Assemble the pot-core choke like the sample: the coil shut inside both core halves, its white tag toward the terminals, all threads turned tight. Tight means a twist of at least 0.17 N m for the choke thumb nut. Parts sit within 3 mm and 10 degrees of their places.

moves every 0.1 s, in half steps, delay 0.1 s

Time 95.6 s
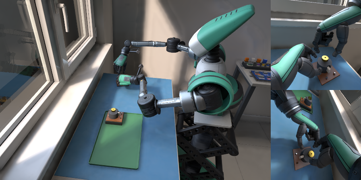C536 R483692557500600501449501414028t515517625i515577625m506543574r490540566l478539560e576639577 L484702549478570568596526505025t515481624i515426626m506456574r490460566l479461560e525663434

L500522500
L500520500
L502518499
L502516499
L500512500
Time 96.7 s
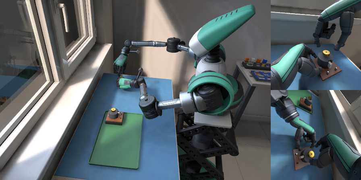C536 R483693557500600501449501414027t515518625i515576625m506543574r490540566l478539560e576639577 L484708549478570568597526505023t517479624i515426626m506456574r490460566l479461560e526666434

R497530505t500513500i500488500 L498512501
R497530503t500512500i500488500 L499516502t495503500
R497522503t500511500i501488500 L499516502t494504500
R499514502t500503499i500496499m500500499r500500499 L499516502
R499510502t500507497i501493497m500500497r500500497l500500498 L497518503t493506501
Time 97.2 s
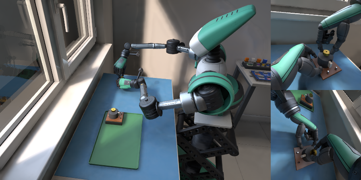C536 R483698557500600501449500414010t515530625i515565626m506543574r490540566l478539560e575641576 L484708548478569569597525505022t518478624i515426626m506456574r490460566l479461560e526666434

R499510502t501509497i502492497l501500497 Lt492506501
R499508502500502500500t501513497i502488497m500500497r500500497 Lt491507501
R499506502500508500500t501514497i502487497m500500497r500500497l501501497 L497520503t490508500
R499506502500518500500m500500497r500500497e517492514
R499508502500528500500m500500497r500500497l500500498 Lt489509500
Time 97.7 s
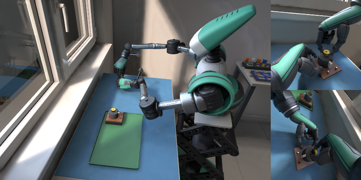C536 R483698557499600501446500416009t515530625i515564625m506544570r490540562l479540556e576642577 L485708548479569569597525505022t518478624i515426626m506456574r490460566l479461560e527666434

R499508502499552498500m500500497r500500497l500500498 Lt488509500
R499508502499576498500 Lt488509500
R499508502500588500500t503513496m500500497r500501497l500501498 L497520503t487510500
R499508502498586501500e529470520
R499508502498582501500m500500497l500501498e518478511 Lt486511500
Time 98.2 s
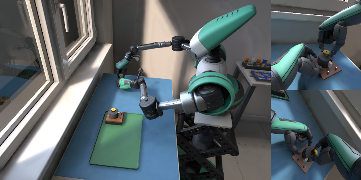C536 R483698557500600501406500465009t514530624i515564626m507544565r490541558l478541553e586636584 L484708548479569569597525505022t518478624i515426626m506456574r490460566l479461560e527666434

R499508502500582500500e507490504 Lt486511500
R499508502500586500500t504513497m500501498r500501499l500501499e493498496 Lt485512499
R499508502500592500500e478502488 Lt485511499
R499508502499602498500e458504477 Lt484512499
R499508502499612498500r499502499e441506464
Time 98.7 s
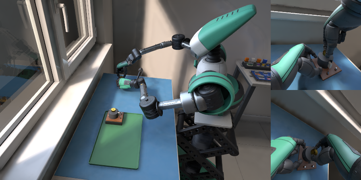C536 R483698557500600500406500533009t515531624i515565626m507545563r490542556l478542551e585635584 L484708549478569569597525505023t517479624i515426626m506456574r490460566l479461560e527666434

R499508502500618500500e426510450 Lt484512499
R499508502502620499500e419512435
R499508502501620498500e416516423 Lt484512499
R499506502501620498500e419518412 Lt483513499
R498508501499618498500 L498522501
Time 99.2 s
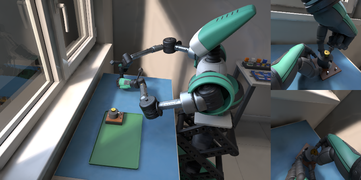C536 R483699557499600500481500598009t516530625i515564626m507545563r490543556l478542551e568637570 L484708549478569569597525505023t516479624i515426626m506456574r490460566l479461560e527666434

R499508502499614498500
R500508500501582498500 Lt483513499
R500508500501540498500
Lt482514499
hold
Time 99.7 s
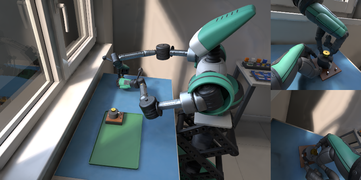C536 R483699557500600500547500588009t516530625i515564626m507545563r490543556l478542551e554641550 L484708549478569569597525505024t516480624i515426626m506456574r490460566l479461560e527666434

Rt500512497i501488497
R499506502500498500500t500505499i501495499 L498522501t482514498
R499504502500492500500t500499500i500501500
R499504502500462500500e519492540 Lt482514498
R497504503500422500500t500498500i500501500 L500522500t482514498
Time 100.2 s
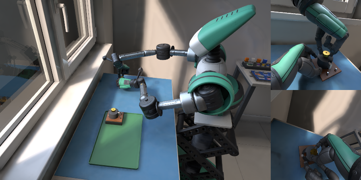C536 R483699557499600501537500593012t517529625i515566626m507545563r490543556l478542551e556640554 L484707549478569569597525505024t515480624i515426626m506456574r490460566l479461560e527666434

R499502502500396500500t500498500i500501500
R501500502499390498500t499496500i500503500e567482588
R499500502500390500500t499496500i500504500m500499505r500498504l501498503
R498502501500390500500i500502500m500498507r500499503l500499503
R498502501500388500500m500499509r500498507l501498505e576486562
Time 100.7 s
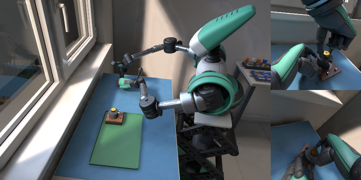C536 R483699557500600501445499583018t516524625i515570626m507543567r490542559l478541553e573637575 L484707549478569569597525505024t515480624i515426626m506456574r490460566l479461560e527666434

R499500502498388501500r500500504l500499503
R497498503498392501500
R497502503498396501500m500500502r500500502l500500502e546492528 L500522500
R496502501498404501500t499500499r500500502 Lt484514498
R495500504498412501500r500500502
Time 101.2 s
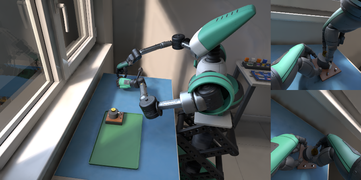C536 R484699557500600501400500504018t516524625i515570626m507543573r490541564l478540557e587634585 L484707549478569569597525505024t515480624i515426626m506456574r490460566l479461560e526666434

R495500504498418501500r500500502l501500502
R495500506498420501500m499501501e489512493
R497500503498420501500r500499501 Lt485514498
R496500501500416500500r500499501e463540474
R497504503500406500500
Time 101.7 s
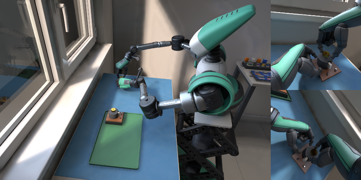C536 R483699557500600501423500436018t515524624i515570626m506544574r490540566l479539559e583639582 L484707549478569569597525505025t515481624i515426626m506456574r490460566l479461560e527666434

R499504502500402500500 L499520498t486514499
R498500499498432501500 Lt486514499
hold
Lt486513499
R499502502502500499500 Lt486512499
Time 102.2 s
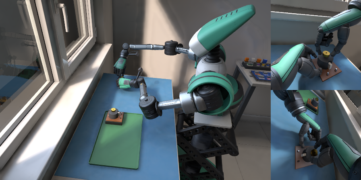C536 R483699557499600500460500408018t515524624i515570626m506544574r490540566l479539559e572643574 L484707549478569569597525505025t516481624i515426626m506456574r490460566l479461560e526666434

Rt500502500i500495499
R497502503502504499500t500507500i500493499 L502520499
R497502503502510499500t500511501
R497502503502518499500t500510500i500498500
R499504502500528500500t500500499i500497499m500500499r500500499 Lt487511500
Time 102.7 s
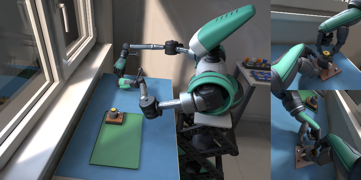C536 R483699557500600502454501411010t515530625i515566626m506544574r490540566l479539559e574643575 L484707549478569569597525505025t516481624i515426626m506456574r490460566l479461560e527666434

R499504502500556500500t501503498i501492498m500500497r500500497l500500498
R499504502500582500500t501506497i501488497e562484546
R499502502501592502500i501490497m500500497r500500497l501500497 L500520500
R501502502501588502500t501510497i501489497m500500497r500500497
R501504502499584502500m500500497l501501498
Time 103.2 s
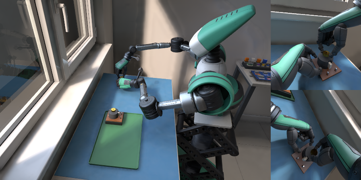C536 R483699557500600502410501457010t514529624i515564625m506544570r490540562l479540556e586639584 L484707549478569569597525505024t516480624i515426626m506456574r490460566l479461560e526666434

R499504502498584501500t502509498m500500497r500500497l500500498 Lt487512499
R499502502500588500500m500500497l500500498
R499502502500590500500m500500497r500501497l500500498
R499504502502600501500
R499504502502612499500m500500497r500501498l500501498
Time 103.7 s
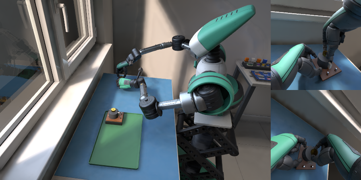C536 R483699557500600500406500534010t515530624i515564625m506544566r490541559l479540553e584638583 L484708549478569569597525505024t516480624i515426626m506456574r490460566l479461560e526666434

R499504502502622499500 Lt488512500
R499504502502624499500m500501498r500501498l500501498
R498502501502626499500e413512422
R499502502502626499500
R499502502502620499500m500500499r499501499
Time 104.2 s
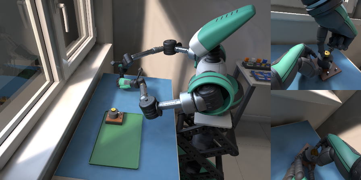C536 R483699557499600500476500597010t515529624i515563625m506545563r490542556l478541551e569641571 L484708549478569569597525505024t516480624i515426626m506456574r490460566l479461560e526666434

R498504501502614499500
R500504500501590498500
R500504500501548498500t503511497r500501500
R500504500499516498500
hold
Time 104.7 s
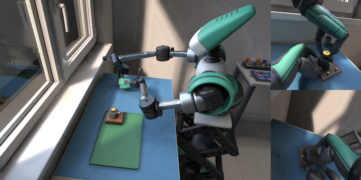C536 R483699557500600502547499588010t514529624i515563625m506545562r490543556l478541551e554644550 L484708549478569569597525505024t516480624i515426626m506456574r490460566l479461560e527666434

hold
R499502502500496500500t501506499i501494499
R497502503500486500500t500501500i500499500e507494515
R497502503499450498500t500499500i500501500
R497502503499412498500t500498500i500501500 Lt488512499
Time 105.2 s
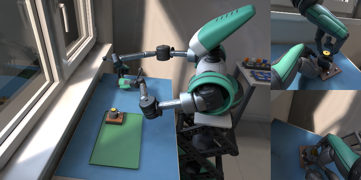C536 R483699557500600501540499592011t515529624i515565625m506545562r490543556l478541551e555643551 L484708549478569569597525505025t516480624i515426626m506456574r490460566l479461560e527666434

R499504502499394498500t499498500i500501500e565488595
R501502502500390500500t499498500i500502500
R500500500500390500500
R498500501499388498500e576484571
R499500502499388498500t500499500i500501500m500499504r500498503l500500502
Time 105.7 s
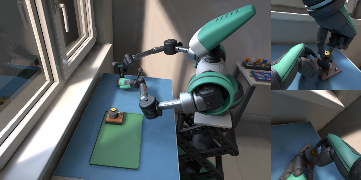C536 R483699557500600502448499586016t514526624i515567625m506545562r490543556l478541551e570641573 L484708549478569569597525505025t516480624i515426626m506456574r490460566l479461560e527666434

R499500502498390499500i500501500m500499506r500497504l500499503 L500520500
R497502503498392499500t501499500i500501500m500500506r500498506l501498506e562492538
R497500503498394501500i500501500m500500504r500500504e541486525
R495500504498402501500r500500503l500500503 Lt487512500
R495500504498412501500m500500502r500500502l500500502
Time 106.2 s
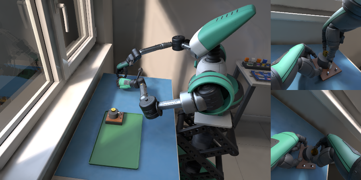C536 R484700557501600502400501497017t515525624i515569626m506544569r490541563l478539557e587637584 L484708549478569569597525505024t517480624i515426626m506456574r490460566l479461560e527666434

R495500504498416501500m500500502r500500502
R495500504498416499500m500500502r500500502
R497500503498414499500m500500502r500500502l501500501e464516480
R497502503499408498500m500500502
R497502503500398500500m500500502
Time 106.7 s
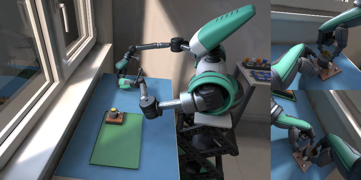C536 R483699558500600502430502429017t515525624i515570626m506543572r490540566l479539559e581641580 L484708549478569569597525505024t517480624i515426626m506456574r490460566l479461560e526666434

R498502499498418501500m500500502l500500501
R498502499498458501500m500500502
hold
hold
hold
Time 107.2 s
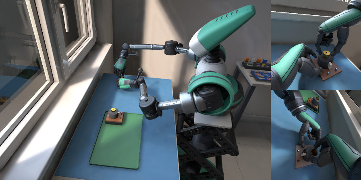C536 R483699557499600501460501408017t515525624i515570626m506543574r490540566l479539560e572643573 L484708549478569569597525505024t517480624i515426626m506456574r490460566l479461560e526666434

hold
hold
R495504506
R495506506 Lt486512499
hold
hold
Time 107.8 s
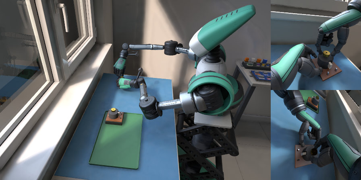C536 R483700558500600502460501408017t515525624i515570626m506543574r490540566l479539560e571643573 L484708549478569569597525505024t517480624i515426626m506456574r490460566l479461560e526666434

hold
R499502502500504500500t500505500i500494500
R497502503500508500500t500510500i501488500
R499502502500518500500t500502500i500496499
R499502502500530500500t500504499i501493498m500500498r500500498l500500498
R499504504500556500500t501509497i501491496m500500497r500500497l501500497e547488538
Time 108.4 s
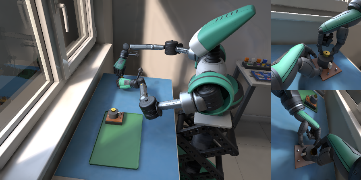C536 R483700558500600502452501412011t515529624i515565626m506543574r490540566l479539560e575643576 L484708549478569569597525505025t517480624i515426626m506456574r490460566l479461560e526666434

R499502504500582500500i501490497
R499502502498592501500t501510497i501489497m500500497r500500497l501501497
R500502500499588502500t501509498m500500497r500500497
R498502499501584502500t502509498m500500497l500500498
R498502499501584502500m500500497r500500497l500500498
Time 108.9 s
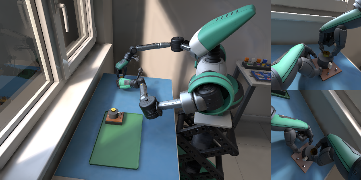C536 R483700558500600502407501464009t514530624i515564625m507543569r490540561l479540555e587637584 L484708549478569569597525505025t517480624i515426626m506456574r490460566l479461560e527666434

R498502501499584502500
R498502501501586502500t503511497m500500497r500501497l500501498
R498502499500596500500
R496504499500610500500m500500497r500501498l500501498
R494504500500620500500e426508451
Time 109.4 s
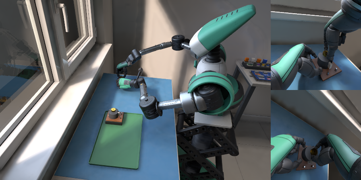C536 R483700558500600501406500533009t514530624i515563625m507544566r490541558l478541553e584637583 L484708549478569569597525505024t517480624i515426626m506456574r490460566l479461560e527666434

R494502500502624501500
R494502502502624499500t505511497i501492498m500501499r500501499 Lt486512499
R494502502502624499500e414516409
R494502502502620499500 L501522502
R494502500502616499500t508513497i501494498m500501499r499501499
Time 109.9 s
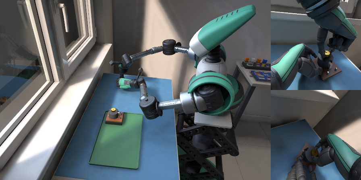C536 R483700558499600500485500599011t512528624i515562625m507544563r490542556l478541551e565640567 L484708549478569569597525505024t517480624i515426626m506456574r490460566l479461560e527666434

R496504501500596500500
R496504501499554498500
R499504502 Lt485513500
hold
hold
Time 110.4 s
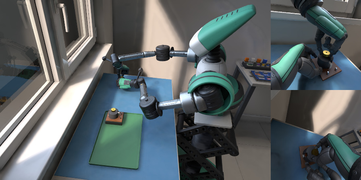C536 R483700557500600501547499588010t515530624i515564625m507545562r490543556l478541551e554642549 L484708549478569569597525505024t517480624i515426626m506456574r490460566l479461560e527666434

R497502503 L498522501
Lt485513499
Lt485513499
hold
Rt502508498i501493498
R497504503500496500500t500502500i500498500
R497504505500482500500t500499500i500501500 Lt485514499
R497502505499446498500t501499500i500501500
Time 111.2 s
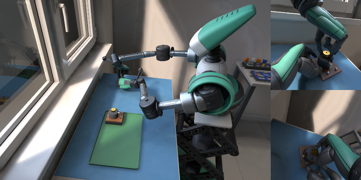C536 R483700557499600502546499589012t515529624i515565625m507545562r490543556l478541551e554642550 L484708549478569569597525505024t517480624i515426626m506456574r490460566l479461560e527666434

R497502505499410496500t501498500i500502500
R499502502499392496500t501498500i500503500e564486593
R501504502499388498500 L501522502
R501504502499388498500
R499502502499388498500e576484571 Lt485514498
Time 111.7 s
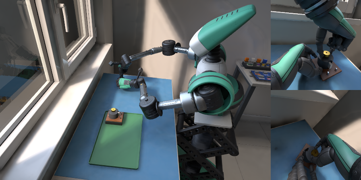C536 R483700558500600502465498594017t516525624i515568625m507545562r490543556l478541551e567641569 L484708549478569569597525505024t517480624i515426626m506456574r490460566l479461560e527666434

R499500502499388498500
R499500502498390499500
R499502502498392499500e557490537
R497502503498396499500t499500500m500499504r500500503l500499502 Lt485513499
R497500503498404501500t499499500m500498507r500499504l501497503e523488514 L500520500
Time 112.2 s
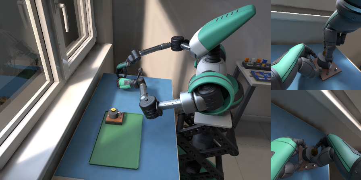C536 R483700557501600502403501523017t516525624i515568625m507545562r490543556l478541551e584638583 L484708549478569569597525505024t517480623i515426626m506456574r490460566l479461560e527666434

R495500504498412501500i500501500m500498507l501498505
R495500504498418501500m500500503r501497504
R495502504498418501500m500500502r500498504l500500503 Lt485513500
R497500503498418501500m500500502l500500503
R497502503499410498500r500500502
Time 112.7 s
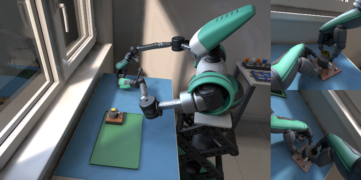C536 R483700558500600502418501443017t515525624i515569625m507543570r490540563l478539558e584640582 L484708549478569569597525505024t516480624i515426626m506456574r490460566l479461560e527666434

R496502501499398498500m499500502r500500502
R496502499500414500500m499500502r500500502l501500501 Lt485513499
R498502499500454500500m500500502
R499502502m500500502r500501501
Rm500501502
